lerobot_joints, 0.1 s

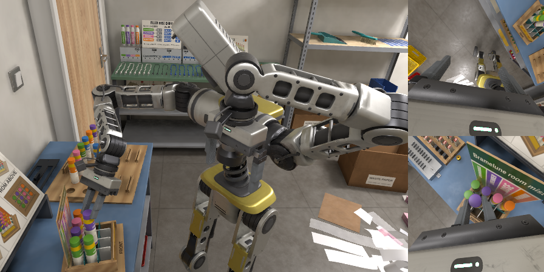R joints 85 47 -96 118 52 -64 62, 492 -128 203, 55 17 -82, 30 -95 0, 27. L joints -15 132 50 106 -42 102 -135, 320 246 493, 0 0 -100, 0 -100 0, 110. Torso joints 476. Base. Camera 719 570 865, -60 -62 -50, -74 67 6
{"right_j1.pos": 85.0, "right_j2.pos": 47.4, "right_j3.pos": -95.6, "right_j4.pos": 117.7, "right_j5.pos": 51.6, "right_j6.pos": -64.2, "right_j7.pos": 62.4, "right_grip.pos": 24, "left_j1.pos": -14.6, "left_j2.pos": 131.5, "left_j3.pos": 50.3, "left_j4.pos": 106.1, "left_j5.pos": -42.1, "left_j6.pos": 101.7, "left_j7.pos": -134.5, "left_grip.pos": 100, "t1.pos": 476.3, "forward.pos": 0.0, "left.pos": 0.0, "turn_left.pos": 0.0}

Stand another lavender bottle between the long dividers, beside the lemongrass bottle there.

{"right_j1.pos": 84.6, "right_j2.pos": 47.2, "right_j3.pos": -95.9, "right_j4.pos": 116.8, "right_j5.pos": 51.6, "right_j6.pos": -63.8, "right_j7.pos": 61.7, "right_grip.pos": 20, "left_j1.pos": -14.6, "left_j2.pos": 131.5, "left_j3.pos": 50.3, "left_j4.pos": 106.1, "left_j5.pos": -42.2, "left_j6.pos": 101.7, "left_j7.pos": -134.5, "left_grip.pos": 100, "t1.pos": 476.3, "forward.pos": 0.0, "left.pos": -0.1, "turn_left.pos": 0.0}
